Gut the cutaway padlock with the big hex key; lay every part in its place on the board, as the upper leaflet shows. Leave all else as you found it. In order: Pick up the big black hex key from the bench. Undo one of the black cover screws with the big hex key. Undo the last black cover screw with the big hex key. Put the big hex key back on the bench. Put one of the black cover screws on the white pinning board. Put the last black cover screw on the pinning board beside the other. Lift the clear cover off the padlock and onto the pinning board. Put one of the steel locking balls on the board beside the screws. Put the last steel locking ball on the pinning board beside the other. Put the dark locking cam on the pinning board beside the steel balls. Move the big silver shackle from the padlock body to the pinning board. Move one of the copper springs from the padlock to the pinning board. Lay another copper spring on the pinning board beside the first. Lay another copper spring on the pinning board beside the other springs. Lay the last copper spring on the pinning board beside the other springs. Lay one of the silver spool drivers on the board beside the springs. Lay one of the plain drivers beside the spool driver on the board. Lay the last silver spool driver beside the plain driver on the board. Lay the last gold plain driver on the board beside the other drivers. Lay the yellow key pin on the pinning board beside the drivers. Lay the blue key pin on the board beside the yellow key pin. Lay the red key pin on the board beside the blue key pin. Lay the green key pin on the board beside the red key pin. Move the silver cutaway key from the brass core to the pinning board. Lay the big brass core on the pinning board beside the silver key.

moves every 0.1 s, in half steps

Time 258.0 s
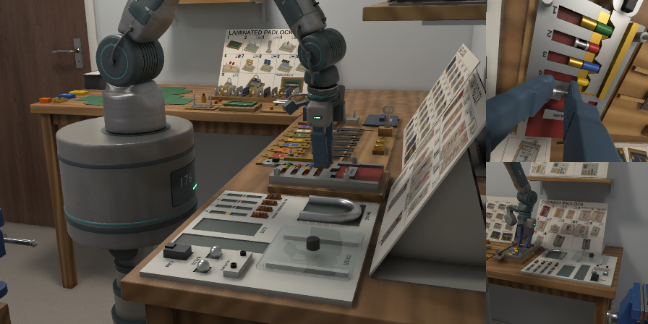C516 R541591551505599517530483594019e484454570

R446482459500454500500
R427486443500440500500
R419496436500432500500
R416500433500428500500
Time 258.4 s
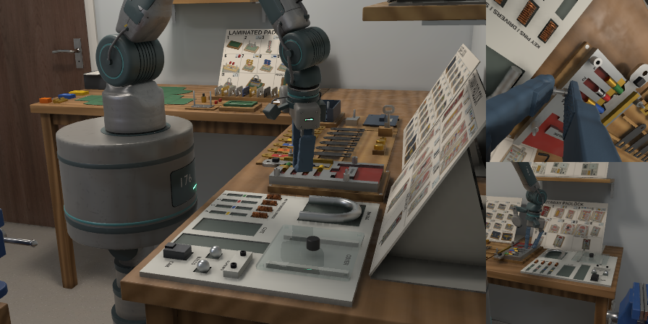C516 R525589538498598518484482597019e478452564

R414500431498428502500
R416500432498428501500
R415500432497426503500
R415500432498426503500
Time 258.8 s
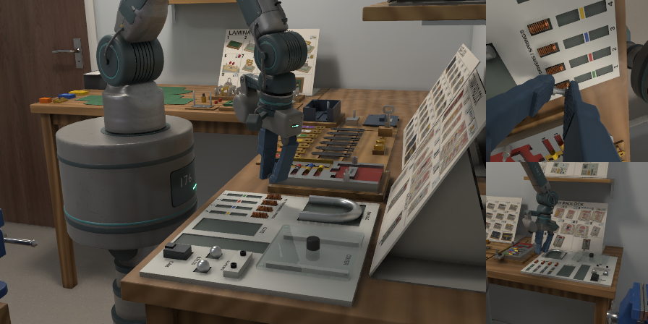C516 R507590523489598514435482574019e472452557

R415500433499428502500
R421506435499428501500
R431514442497434502500
R454534464497460502500
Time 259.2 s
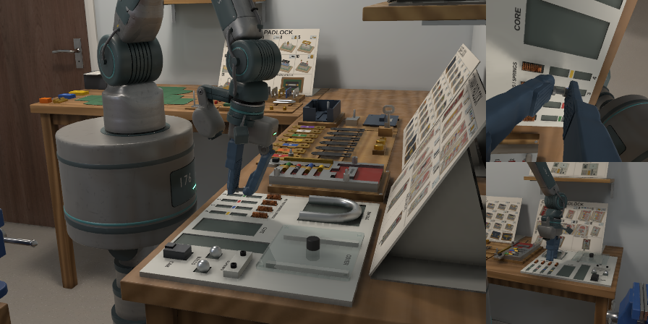C516 R491593509484598507408482535019e467452551

R479548485496486502500
R493534498
R499510503
hold
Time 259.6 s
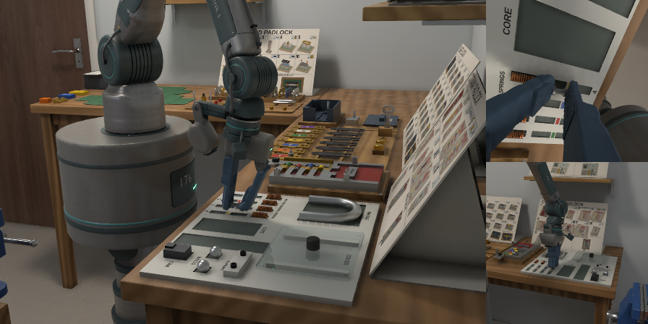C516 R490599508483598506407482533019e468456547

hold
R500510500
R500520500
R501514502
